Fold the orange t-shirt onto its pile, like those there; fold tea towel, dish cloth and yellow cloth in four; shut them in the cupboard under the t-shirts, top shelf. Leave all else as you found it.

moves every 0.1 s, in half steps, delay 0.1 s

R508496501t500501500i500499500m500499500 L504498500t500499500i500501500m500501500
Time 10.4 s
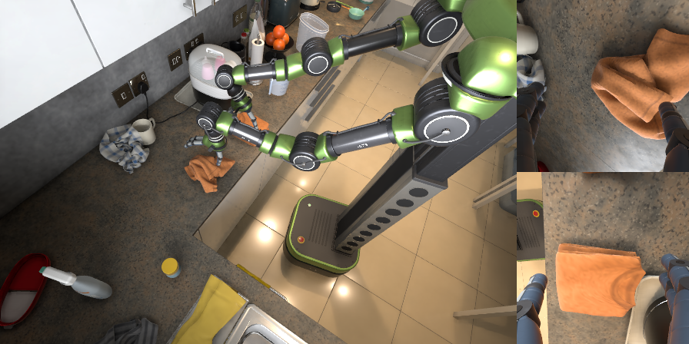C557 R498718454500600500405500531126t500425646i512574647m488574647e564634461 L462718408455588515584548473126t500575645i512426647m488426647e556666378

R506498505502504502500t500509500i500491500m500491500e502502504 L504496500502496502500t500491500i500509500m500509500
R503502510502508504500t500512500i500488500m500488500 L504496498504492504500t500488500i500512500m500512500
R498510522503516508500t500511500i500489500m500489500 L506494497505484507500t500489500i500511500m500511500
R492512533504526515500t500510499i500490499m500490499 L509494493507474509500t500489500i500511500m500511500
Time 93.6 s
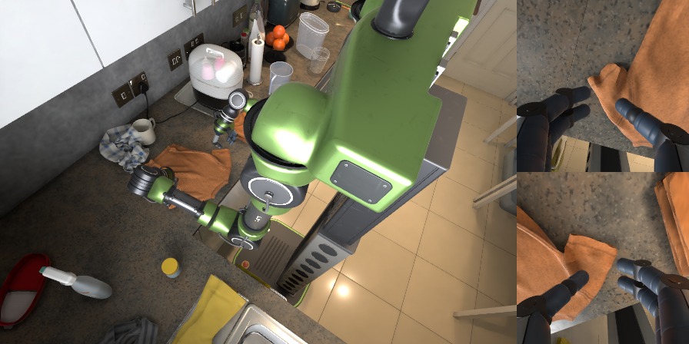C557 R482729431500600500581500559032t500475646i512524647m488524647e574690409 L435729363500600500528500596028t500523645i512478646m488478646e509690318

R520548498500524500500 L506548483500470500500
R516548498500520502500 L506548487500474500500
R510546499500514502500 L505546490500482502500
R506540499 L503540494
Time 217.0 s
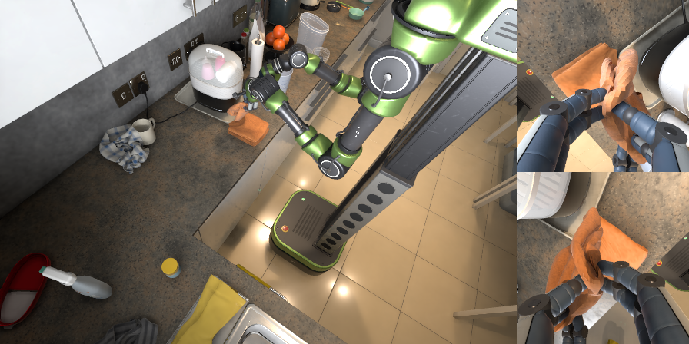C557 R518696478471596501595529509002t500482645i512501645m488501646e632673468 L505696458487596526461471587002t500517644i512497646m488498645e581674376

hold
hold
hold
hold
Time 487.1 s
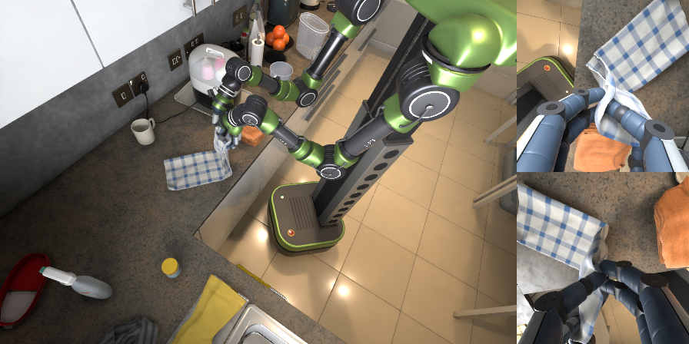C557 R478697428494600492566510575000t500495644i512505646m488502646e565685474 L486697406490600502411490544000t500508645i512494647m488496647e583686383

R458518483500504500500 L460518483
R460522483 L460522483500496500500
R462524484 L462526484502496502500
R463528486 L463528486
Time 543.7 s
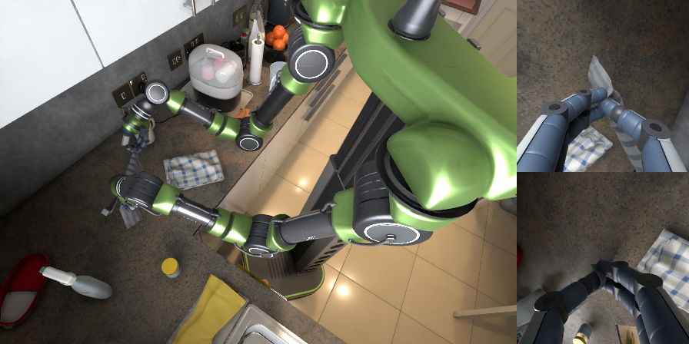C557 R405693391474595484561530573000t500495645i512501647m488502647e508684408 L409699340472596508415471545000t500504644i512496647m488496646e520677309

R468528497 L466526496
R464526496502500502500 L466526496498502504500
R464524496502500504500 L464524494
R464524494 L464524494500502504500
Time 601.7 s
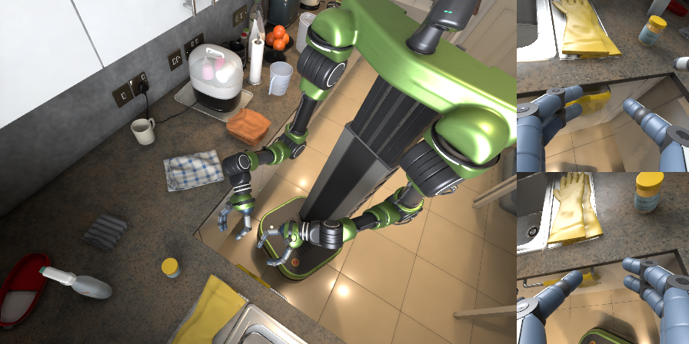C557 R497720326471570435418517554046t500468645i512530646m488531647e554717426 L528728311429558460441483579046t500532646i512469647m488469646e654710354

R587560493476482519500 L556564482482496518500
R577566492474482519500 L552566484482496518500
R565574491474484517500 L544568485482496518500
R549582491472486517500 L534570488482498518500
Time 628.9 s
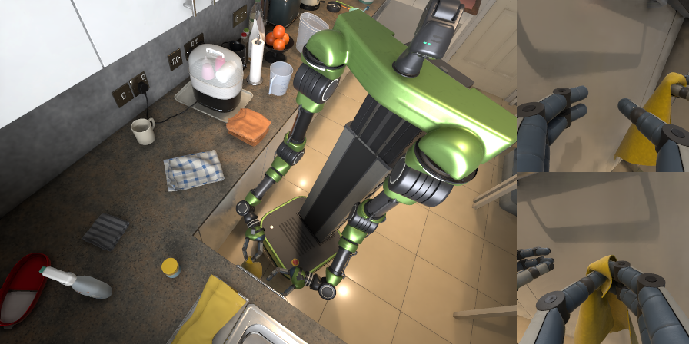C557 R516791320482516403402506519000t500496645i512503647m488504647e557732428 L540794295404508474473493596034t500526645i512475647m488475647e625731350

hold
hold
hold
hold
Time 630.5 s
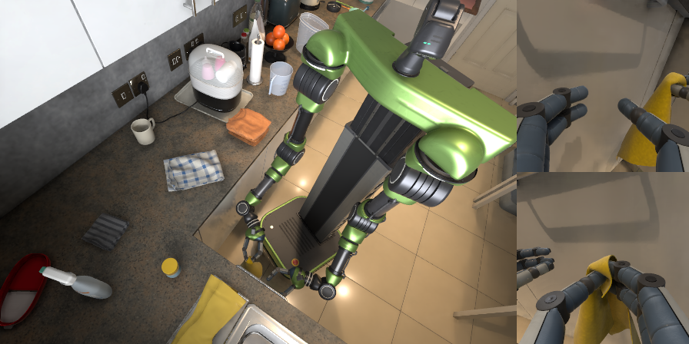C557 R516791320482516403402506519000t500496645i512503647m488504647e557732428 L540794295404508474473493596034t500526645i512475647m488475647e625731350

hold
hold
hold
hold
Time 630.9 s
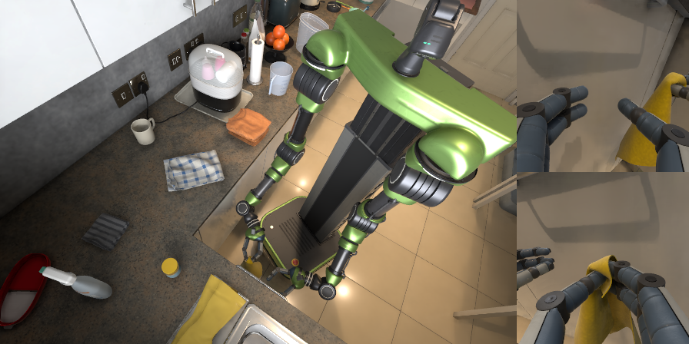C557 R516791320482516403402506519000t500496645i512503647m488504647e557732428 L540794295404508474473493596034t500526645i512475647m488475647e625731350

hold
hold
hold
hold
hold
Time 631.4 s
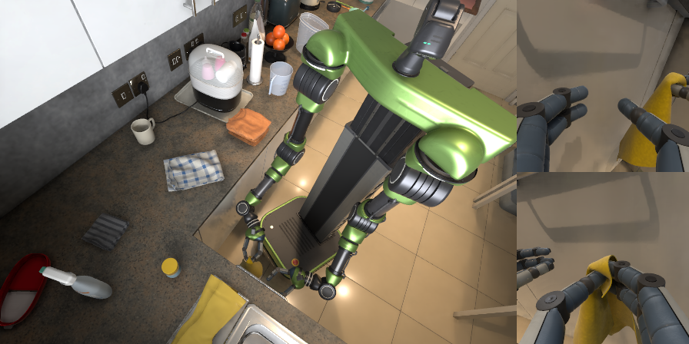C557 R516791320482516403402506519000t500496645i512503647m488504647e557732428 L540794295404508474473493596034t500526645i512475647m488475647e625731350

hold
hold
hold
hold
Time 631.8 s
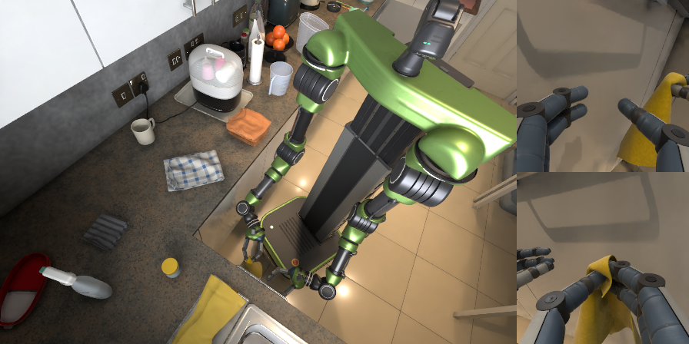C557 R516791320482516403402506519000t500496645i512503647m488504647e557732428 L540794295404508474473493596034t500526645i512475647m488475647e625731350

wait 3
R502494500 L500494500
R502482500e498484498 L500482500e500484500
R502468502e498468498 L502468502e500468500
R500452502e498452498 L502452502e500452500
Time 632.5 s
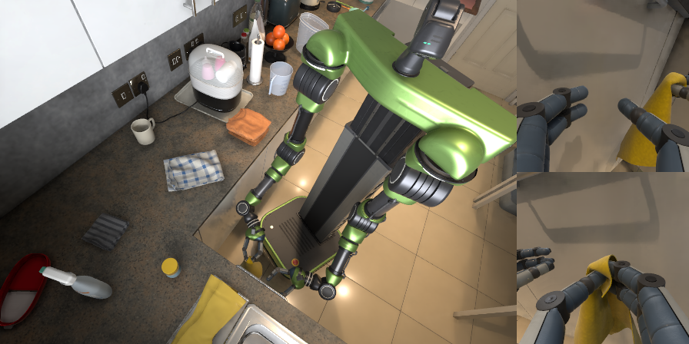C557 R516790320482516403402506519000t500496645i512503647m488504647e557732428 L539793295404508474473493596034t500526645i512475647m488475647e626731350

R500442502e502450502 L502442502e504448504
R500436502e506450505 L500436500e503448508
R502440502e504450504 L502440500e503450506
R502446500e500450500 L502446502e502450502
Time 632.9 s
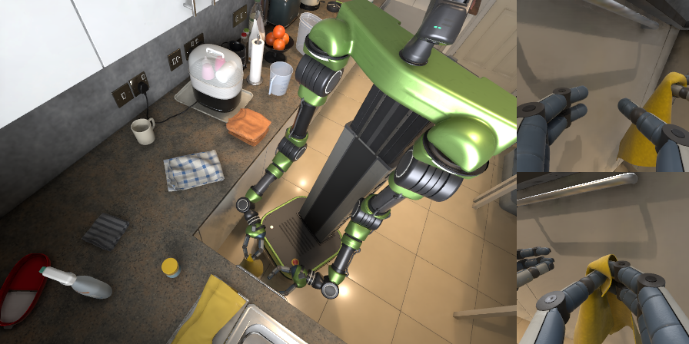C557 R516781320482516403402506519000t500496645i512503647m488504647e558723428 L540783295404508474473493596034t500526645i512475647m488475647e626722351

R502450500e498450498 L502448502e500450500
R502448500e498450498 L500450502e500450500
R502448502e500450500 L500450502e500450500
R502450502e498450500 L502450502e500450498
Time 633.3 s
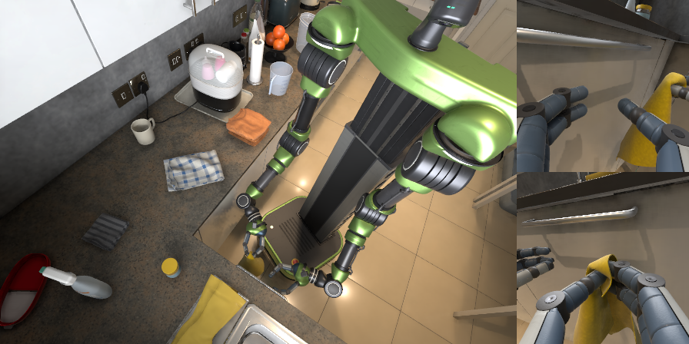C557 R516771320482516403402506519000t500496645i512503647m488504647e558714429 L540774295404508474473493596034t500526645i512475647m488475647e626713351

R502450502e498450498 L502448500e500450500
R500448500e498450498 L502448500e500450500
R500448500e498450498 L502450500e500450500
R500448502e498450498 L502450502e500450500
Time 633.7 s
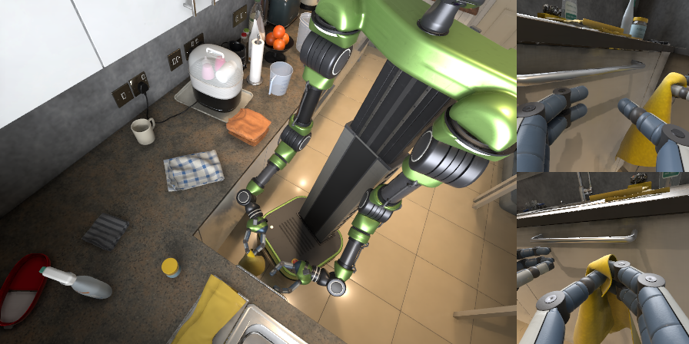C557 R516762320482516403402506519000t500496645i512503647m488504647e558705429 L540765295404508474473493596034t500526645i512475647m488475647e626704351

R502456502e496448496 L502456502e498450496
R502466502e493452493 L502466502e495454489
L500480500
L500492500
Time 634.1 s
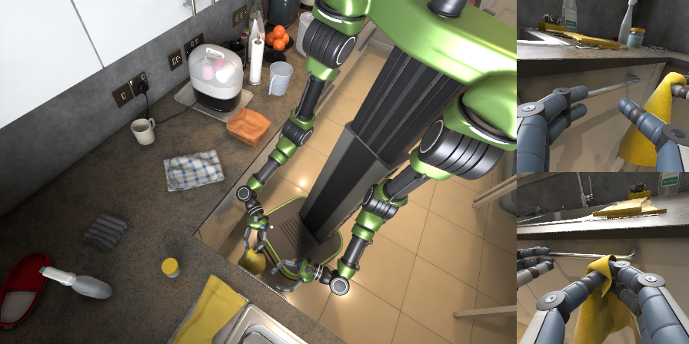C557 R516754320482516403402506519000t500496645i512503647m488504647e557696428 L540757296404508474473493596034t500526645i512475647m488475647e626695350

hold
hold
hold
hold
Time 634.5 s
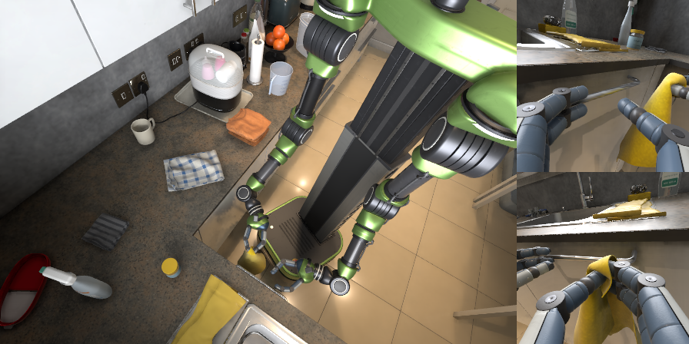C557 R516754320482516403402506519000t500496645i512503647m488504647e557695428 L539756295404508474473493596034t500526645i512475647m488475647e625694350

R502484502504500496500 L502488502502500500500t500506500i500494500m500494500
R502468502509502495500 L500474504504500498500
R502444504515504490500 L499456508506502499500
R501424506520506486500 L499442510508502497500
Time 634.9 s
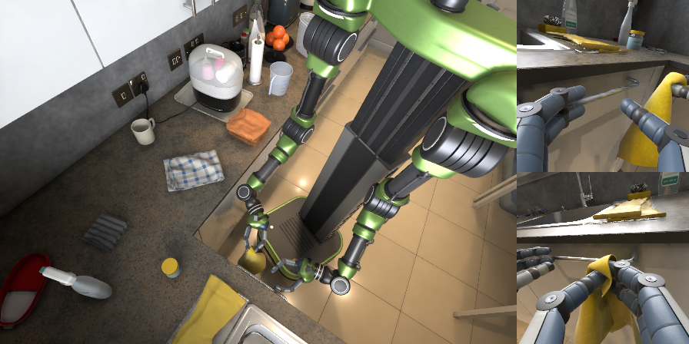C557 R516752320482519403402508519000t500496645i512503647m488504647e558695429 L539755295404509474473492596042t500530645i512471647m488471647e626694351

R499412508524508485500 L499434510510504497500
R499408508524508485500t500528482 L499432510510504497500
R497410506524508485500 L497432510510504497500
R497412506524508483500 L495434510512504497500
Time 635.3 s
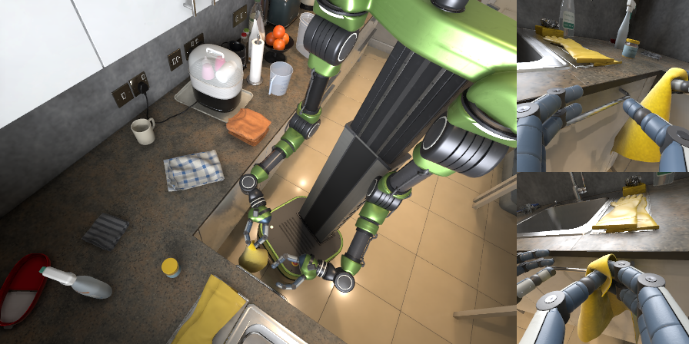C557 R516738321481533408404513525000t500496645i512503647m488504647e566694437 L539744297404512477475487596046t500532645i512469647m488469647e630692358

R495414508524506483500 L493434509514504498500
R491414509522506480500 L491434509516506498500
R485414508520506480500 L489434511520508500500
R481414510520506480500 L487436511522510502500
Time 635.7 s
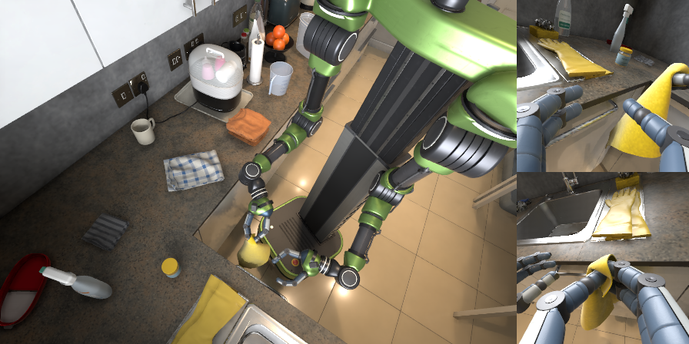C557 R515723323481549415407519531000t500496645i512503647m488504647e567694439 L538732299403517480477479595046t500532645i512469647m488469647e632691362

R477418512519506478500 L483438510526510503500
R472418513519506478500 L479440510528510503500
R470420513517508478500 L477440510530512503500
R470418513517506478500 L477440510532512503500
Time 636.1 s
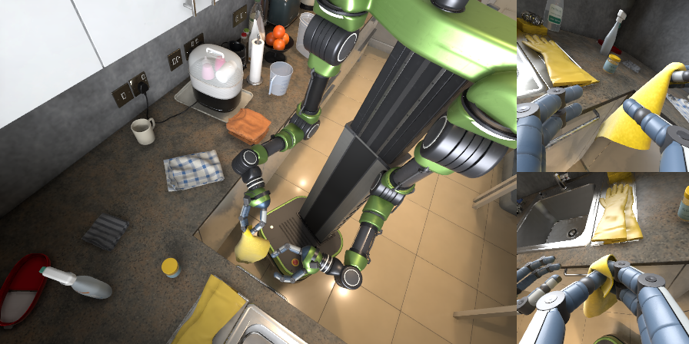C557 R511708325485561422411527537000t500496645i512503647m488504647e564695435 L535721301402518489483465592046t500532645i512469647m488469647e633691362

R470420515517506478500 L477440510532512505500
R468420515515506477500 L477442510532512505500
R468420515515506477500 L477442510532512505500
R468420515515506477500 L477442510532512503500
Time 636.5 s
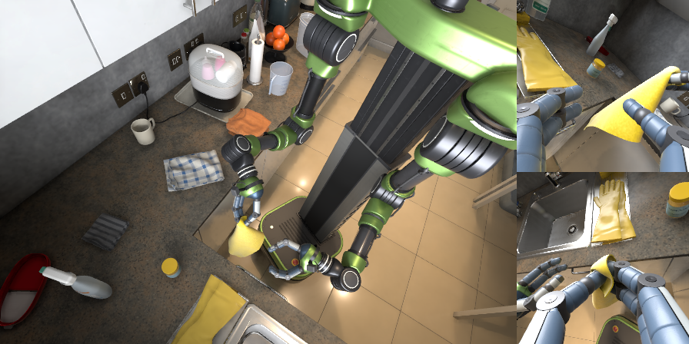C557 R505694327491570429417534544000t500496645i512503647m488504647e555694427 L530711302402517500490447584046t500532645i512469647m488469647e633692358

R468422515515506477500 L477444512532514502500
R470426515515508477500 L476444514532514502500
R468428513513508477500 L474448515532514500500
R468430513510508479500 L474452515532514498500
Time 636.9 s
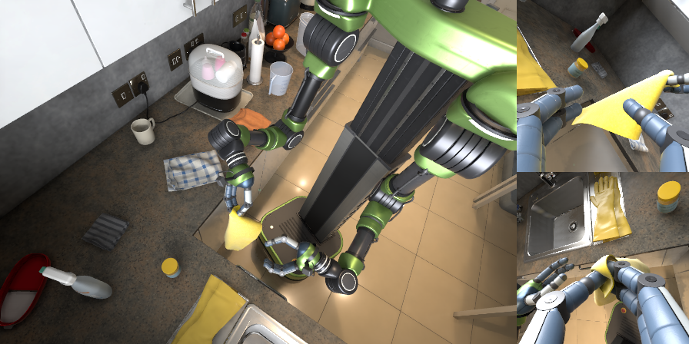C557 R499681329499577436424541550000t500496645i512503647m488504647e544692419 L525701304402515511497431572046t500532645i512469647m488469647e631693354

R468434513508508481500 L474454515532514498500
R468436513506508481500 L474456517533514496500
R469436511506508481500 L474458517533514496500
R468436513506508481500 L474458517533514496500
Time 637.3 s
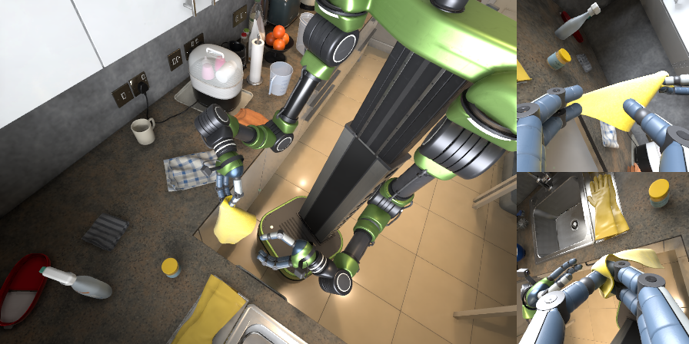C557 R494669331506580440433547557000t500496645i512503647m488504647e533688413 L520693307404514522501418557046t500532645i512469647m488469647e630694350

R468436513506508481500 L474458517533514496500
R468436513506508479500 L474458517533514496500
R469436511506508479500 L474458519533514496500
R468436513506508481500 L474458519535514496500
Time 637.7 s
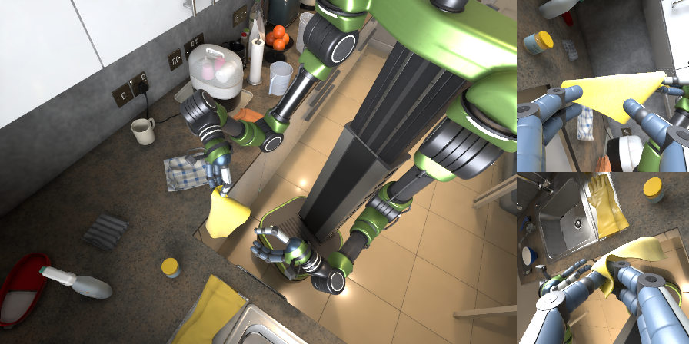C557 R488658333513581443442553562000t500496645i512503647m488504647e522683408 L515685310406511533503408539046t500532645i512469647m488469647e628694346

R468436513506508481500 L474456517535514496500
R470438513506508483500 L476458517533514496500
R475448509504506484500 L480466514527512495500
R483460508503504488500 L485474510519510496500
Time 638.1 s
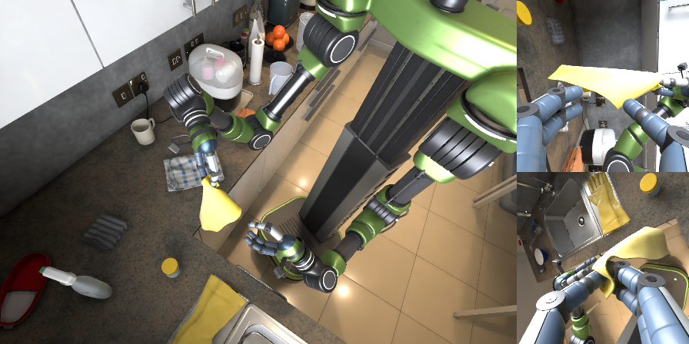C557 R482647335521581445452557567000t500496645i512503647m488504647e512676405 L510678313410506544502402518046t500532645i512469647m488469647e625695343

R491478505 L493486507510504499500
R498488504500502498500
L502498502502500500500
hold
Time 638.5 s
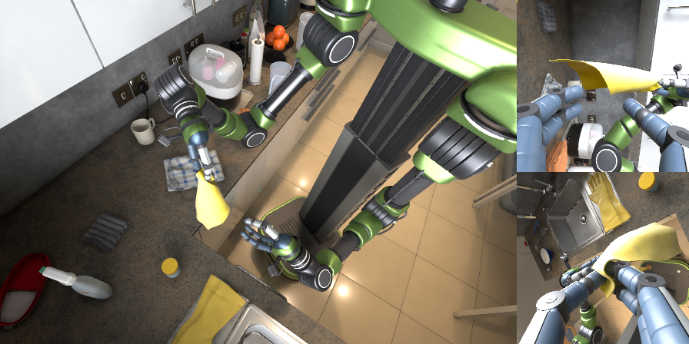C557 R479642336524581446456558568000t500496645i512503647m488504647e508673404 L508675315412503548501400510046t500532645i512469647m488469647e624695342

L502498500
hold
R502500500
hold
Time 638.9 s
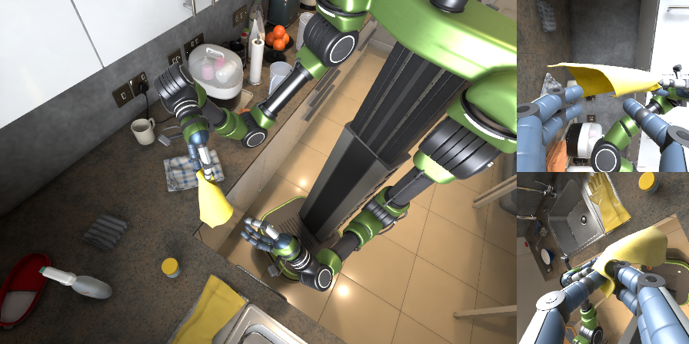C557 R479642336524581446456559568000t500496645i512503647m488504647e508673404 L508675315412503548501400509046t500532645i512469647m488469647e624695342

hold
hold
hold
hold
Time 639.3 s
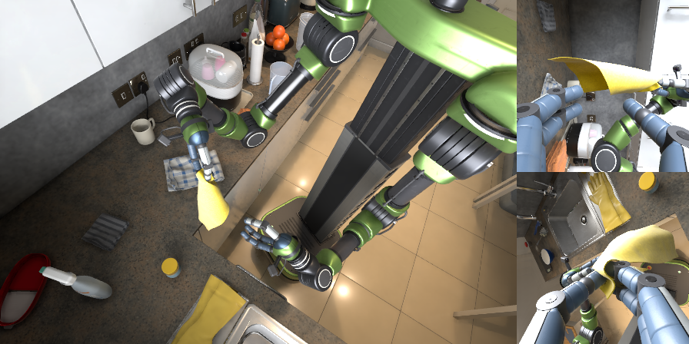C557 R479642336524581446456559568000t500496645i512503647m488504647e508673404 L508675315412503548501400509046t500532645i512469647m488469647e624695342

hold
hold
hold
hold
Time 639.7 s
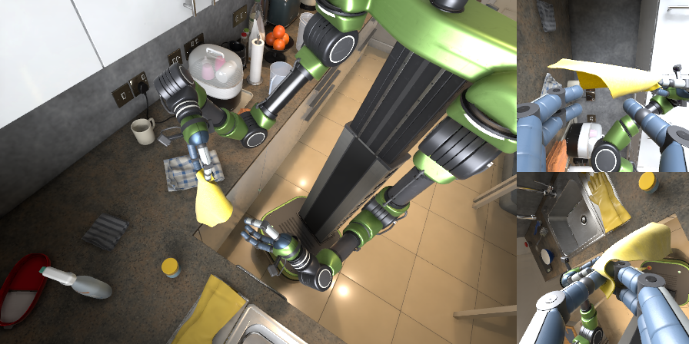C557 R479642336524581446456559568000t500496645i512503647m488504647e508673404 L508675315412503548501400509046t500532645i512469647m488469647e624695342

hold
hold
hold
hold
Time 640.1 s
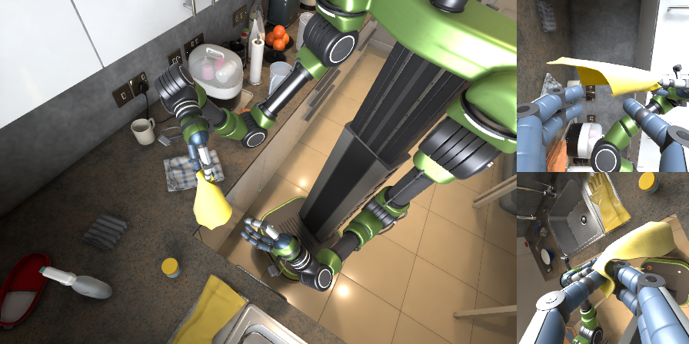C557 R479642336524581446456559568000t500496645i512503647m488504647e508673404 L508675315412503548501400509046t500532645i512469647m488469647e624695342

hold
hold
hold
hold
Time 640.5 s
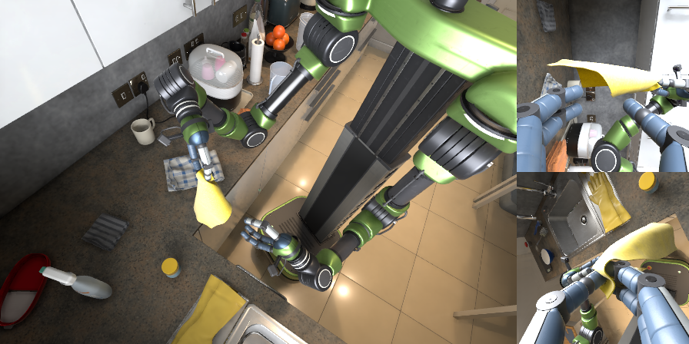C557 R479642336524581446456559568000t500496645i512503647m488504647e508673404 L508675315412503548501400509046t500532645i512469647m488469647e624695342

hold
hold
hold
hold
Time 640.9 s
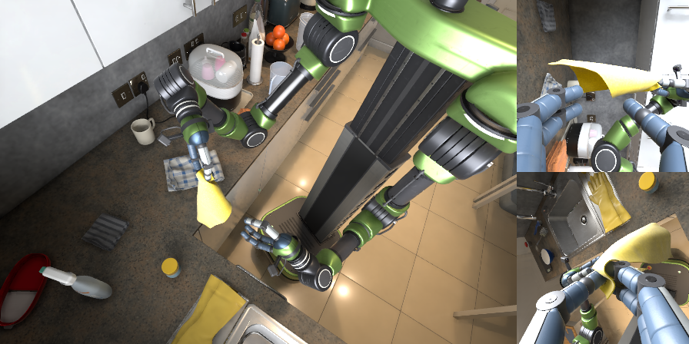C557 R479642336524581446456559568000t500496645i512503647m488504647e508673404 L508675315412503548501400509046t500532645i512469647m488469647e624695342

hold
hold
hold
hold
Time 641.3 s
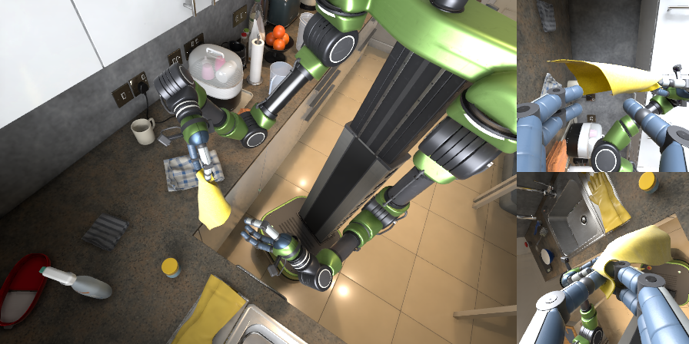C557 R479642336524581446456559568000t500496645i512503647m488504647e508673404 L508675315412503548501400509046t500532645i512469647m488469647e624695342

hold
hold
hold
hold
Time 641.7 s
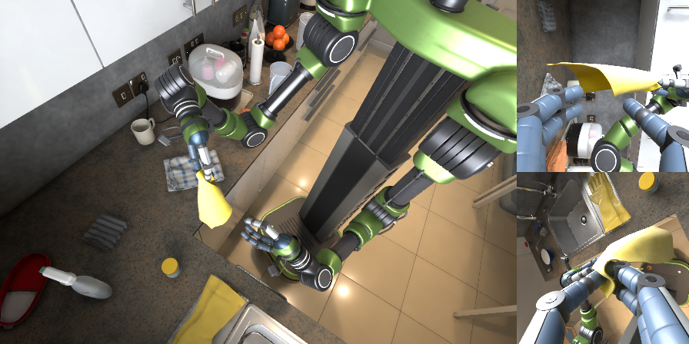C557 R479642336524581446456559568000t500496645i512503647m488504647e508673404 L508675315412503548501400509046t500532645i512469647m488469647e624695342

hold
hold
hold
hold
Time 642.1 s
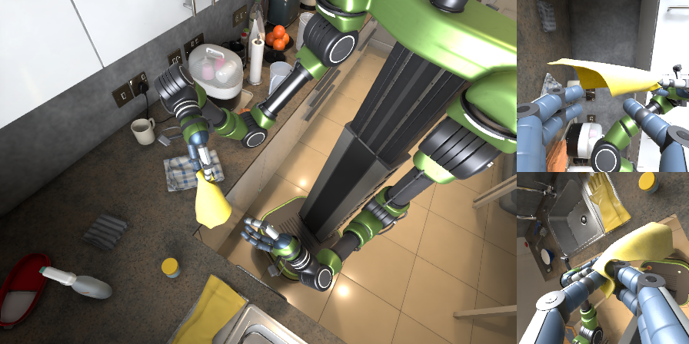C557 R479642336524581446456559568000t500496645i512503647m488504647e508673404 L508675315412503548501400509046t500532645i512469647m488469647e624695342

hold
hold
hold
hold
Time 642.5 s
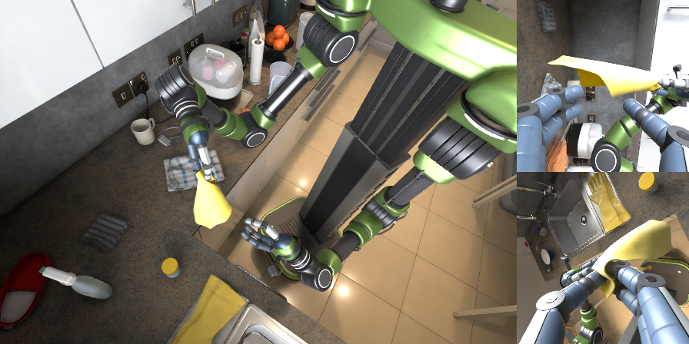C557 R479642336524581446456559568000t500496645i512503647m488504647e508673404 L508675315412503548501400509046t500532645i512469647m488469647e624695342

hold
hold
hold
hold
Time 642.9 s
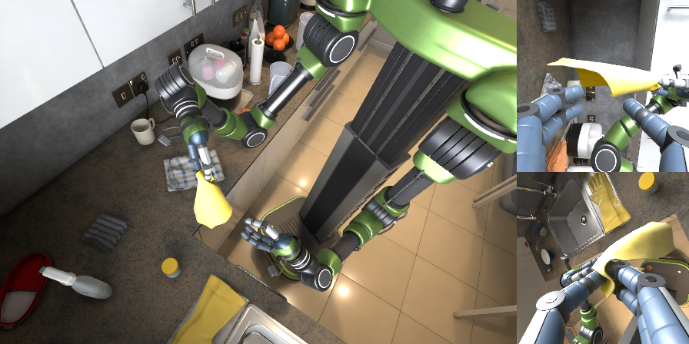C557 R479642336524581446456559568000t500496645i512503647m488504647e508673404 L508675315412503548501400509046t500532645i512469647m488469647e624695342

hold
hold
hold
hold
